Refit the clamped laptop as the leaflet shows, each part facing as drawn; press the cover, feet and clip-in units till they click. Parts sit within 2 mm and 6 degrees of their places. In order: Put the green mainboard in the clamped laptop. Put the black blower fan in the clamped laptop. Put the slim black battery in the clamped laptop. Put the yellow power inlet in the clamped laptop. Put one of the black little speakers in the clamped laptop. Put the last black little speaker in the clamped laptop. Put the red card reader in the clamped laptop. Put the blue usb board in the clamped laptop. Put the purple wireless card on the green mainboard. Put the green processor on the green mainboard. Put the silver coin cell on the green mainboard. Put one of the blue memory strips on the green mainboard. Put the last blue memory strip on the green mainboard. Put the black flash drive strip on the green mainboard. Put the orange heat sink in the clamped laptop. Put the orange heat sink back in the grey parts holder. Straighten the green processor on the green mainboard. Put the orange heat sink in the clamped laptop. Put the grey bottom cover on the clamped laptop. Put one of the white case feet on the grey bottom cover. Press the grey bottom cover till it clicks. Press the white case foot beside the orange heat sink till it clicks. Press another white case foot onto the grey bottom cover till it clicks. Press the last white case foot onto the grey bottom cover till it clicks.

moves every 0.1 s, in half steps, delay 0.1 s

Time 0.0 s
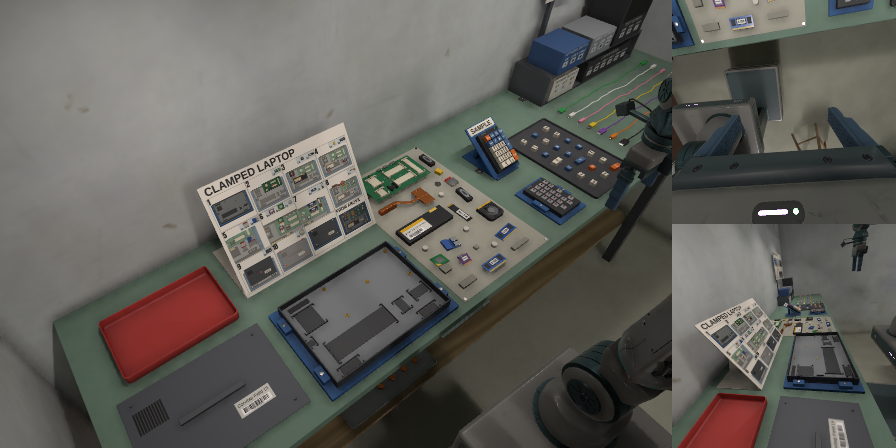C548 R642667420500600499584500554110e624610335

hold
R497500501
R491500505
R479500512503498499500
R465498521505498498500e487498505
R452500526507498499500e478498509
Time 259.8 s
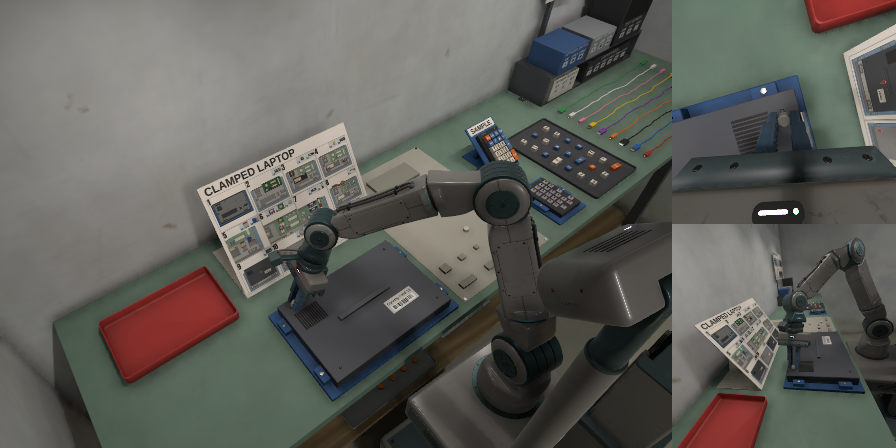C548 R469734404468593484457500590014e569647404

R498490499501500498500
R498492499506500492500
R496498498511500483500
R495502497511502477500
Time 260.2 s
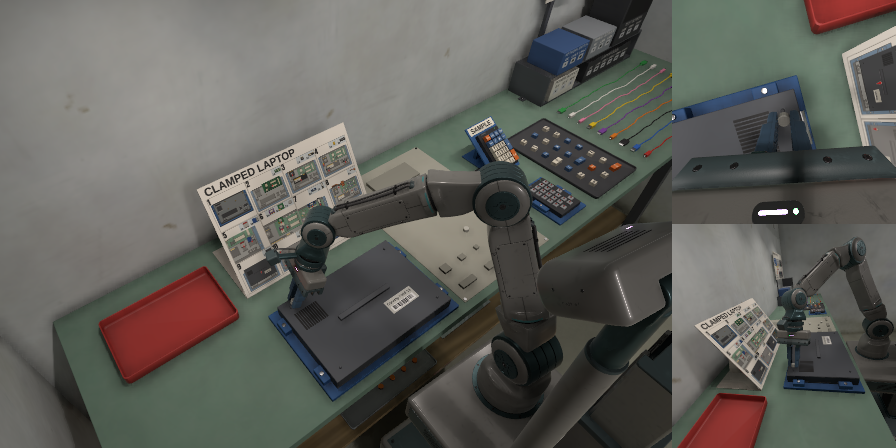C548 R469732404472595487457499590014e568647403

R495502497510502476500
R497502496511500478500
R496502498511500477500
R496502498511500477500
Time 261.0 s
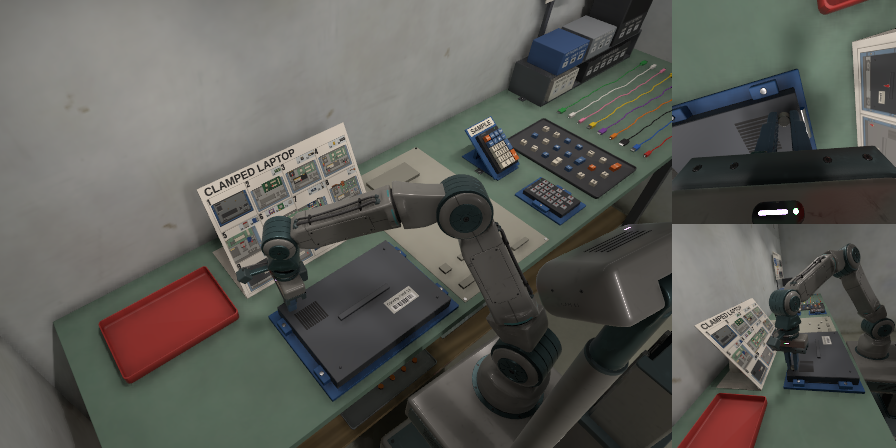C548 R467733403501600500457500590014e552653402

R501498498500500500500
hold
R500500500
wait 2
R502500501
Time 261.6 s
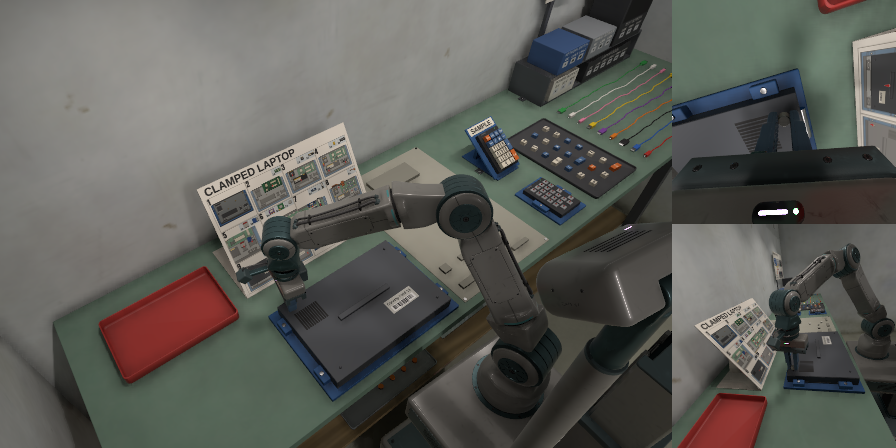C548 R467733403501600500457500590014e552653402

R502502501
R502506501
R502508501
R502510501
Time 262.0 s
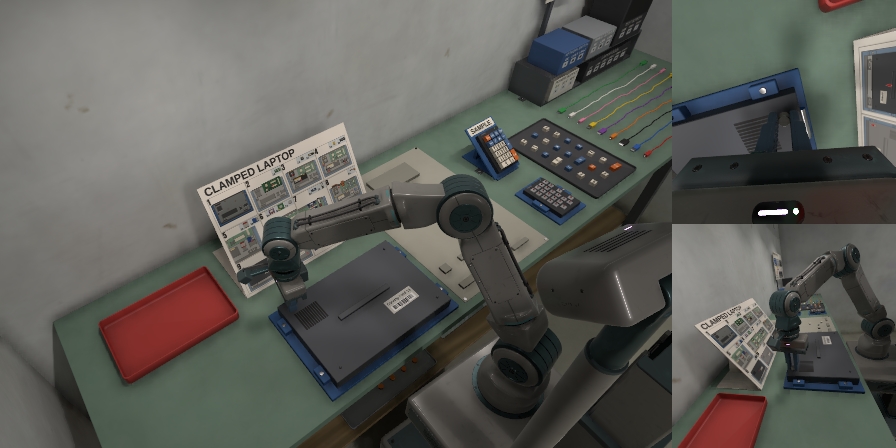C548 R467734403501600500457500590014e552653402

R500508500
R500508500
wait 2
R500510500
R500512500
R500516500
R500520500
hold
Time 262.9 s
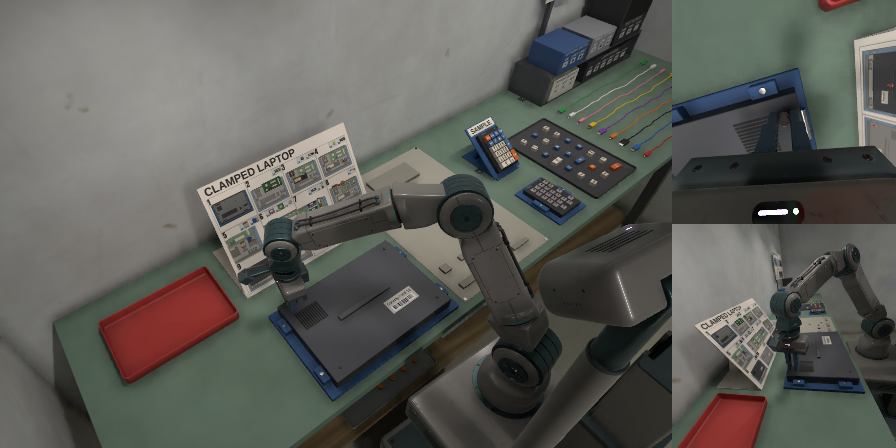C548 R467734403500600501457499590014e552653402

hold
R500510500
R500502500
R500498500
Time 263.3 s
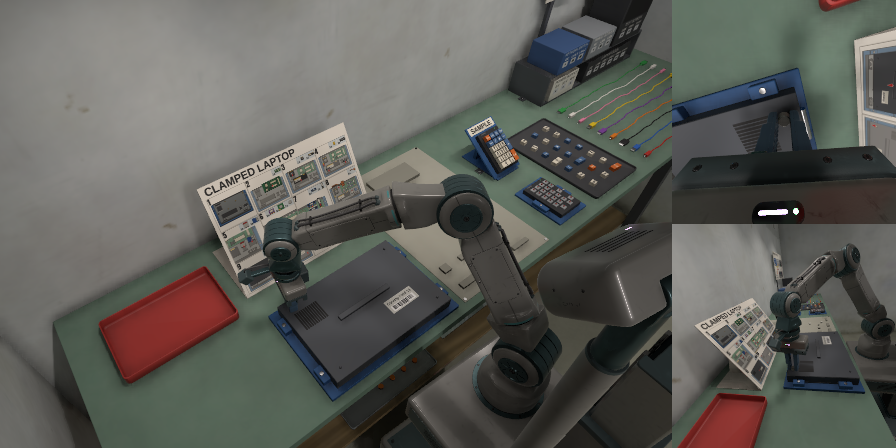C548 R467734403500600500457500590014e552653402

R500496500
hold
hold
hold
R500496500
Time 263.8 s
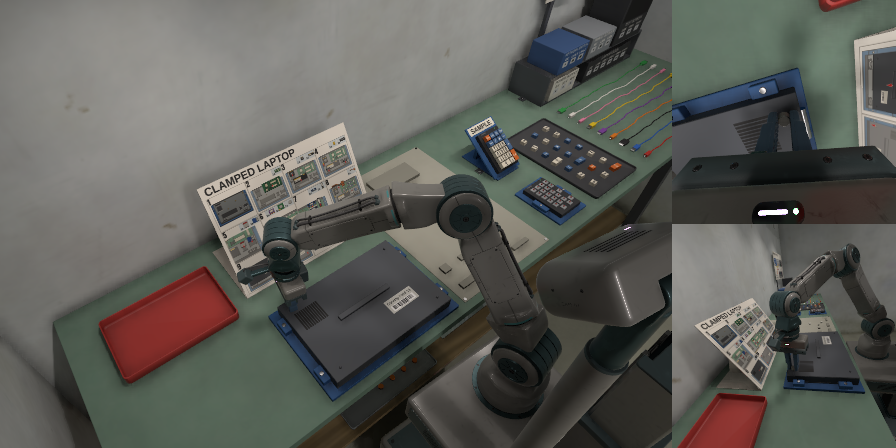C548 R467734403501600500457500590014e552653402

R500492500500498500500
hold
R500498500
hold
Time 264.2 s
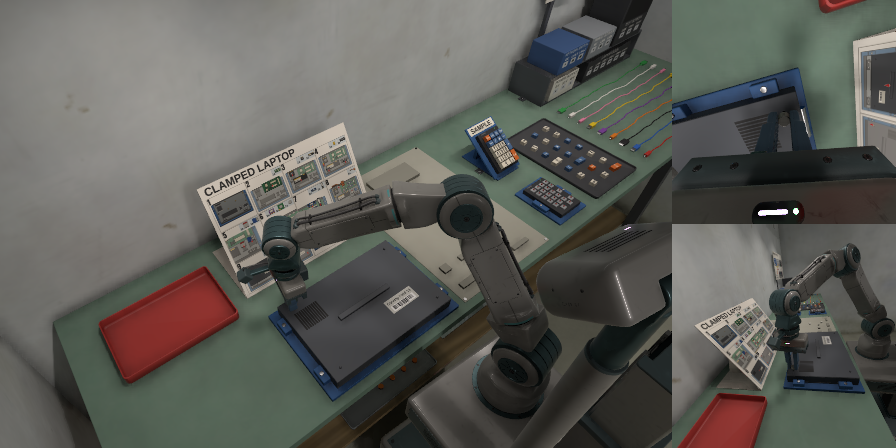C548 R467733403501600500456500590014e552653402

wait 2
R500502500
R500506500
R500510500
R500510500
R501508498
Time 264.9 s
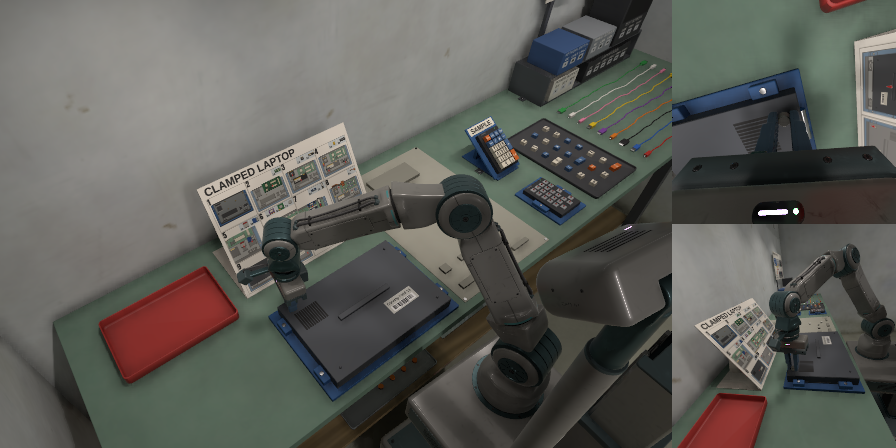C548 R467734403501600500456500590014e552653402

R501508498
R502506501500502500500
hold
R502502501500500500500
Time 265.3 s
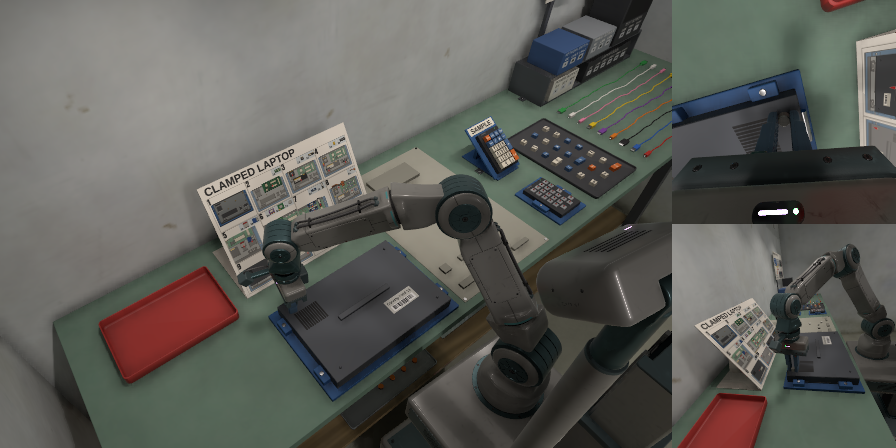C548 R467735403500600501457500590014e552653402

hold
R502504501
R502508501
R502512501
R502516501
R502518501
R502518501
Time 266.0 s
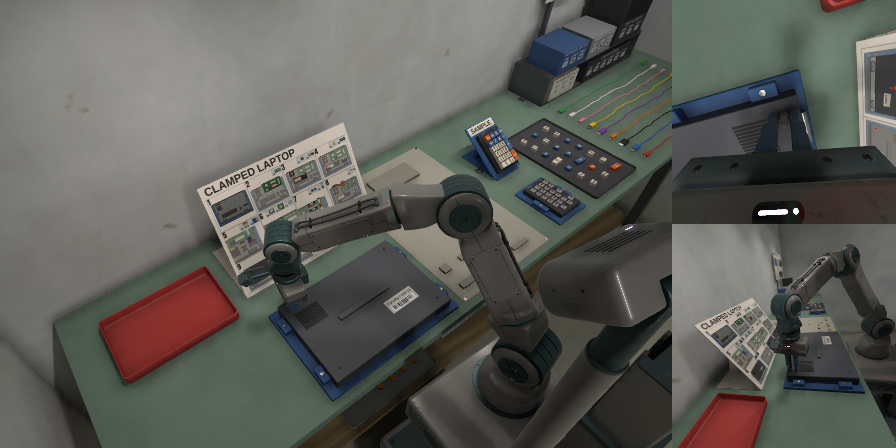C548 R467735403499600501457499590014e552653402

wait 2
R502510501
R502502501
R502498501
R502496501
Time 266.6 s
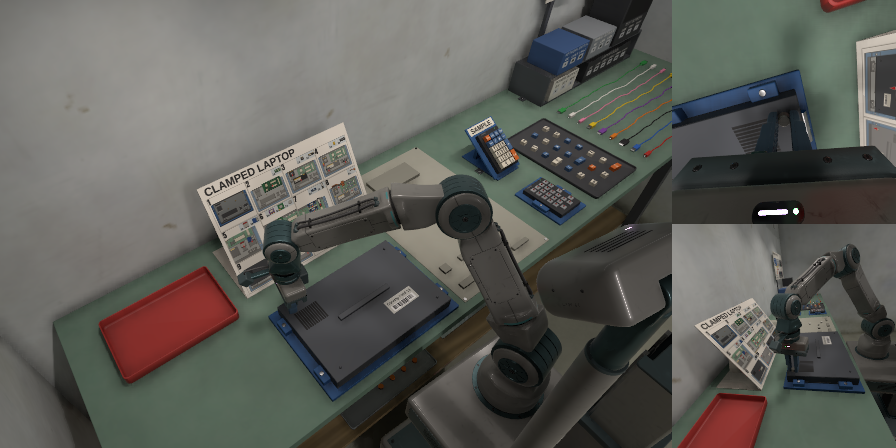C548 R467735403500600501457499590014e552653402

hold
hold
R502496501500500500510
R502496501500500500508
hold
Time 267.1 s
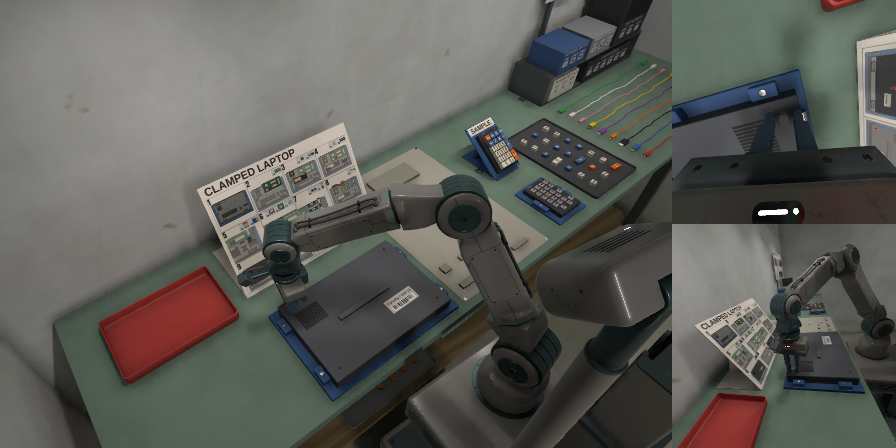C548 R467735403500600501457500590024e552653402

hold
R505490504
R511474510
R529466527
